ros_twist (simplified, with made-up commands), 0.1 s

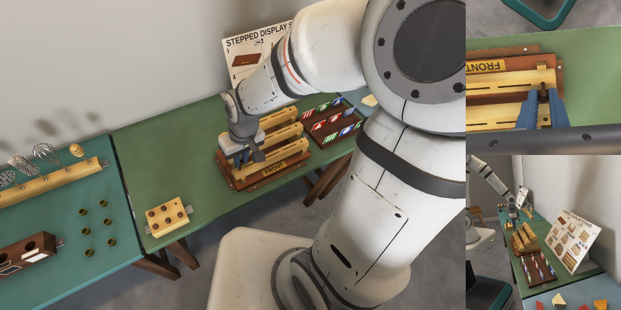R 337 202 119, 0 0 -100, -61 79 0, 14. Camera -7 163 673, 54 10 -83, 18 -98 0

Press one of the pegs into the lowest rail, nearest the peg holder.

twist: {linear: {x: 0.005, y: 0.001, z: -0.021}, angular: {x: 0.00, y: 0.00, z: 0.00}}
gripper: {position: 0.000}
